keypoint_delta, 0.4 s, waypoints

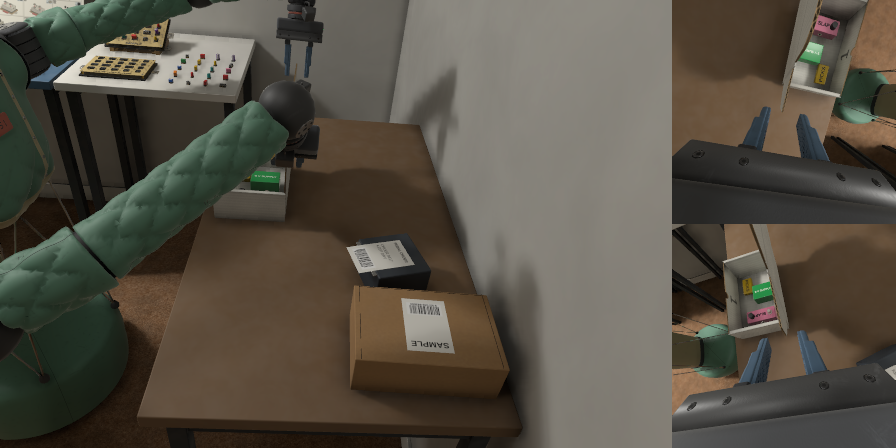R -53 489 840, -3 78 63, 100 3 1, 37. L -58 458 1222, -2 95 -30, -100 -3 -1, 37. Base. Camera 704, 5 60 80, 100 -9 0

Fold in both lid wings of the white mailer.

R501501500500500500500500500 L501502499500501500500501500 B500500500
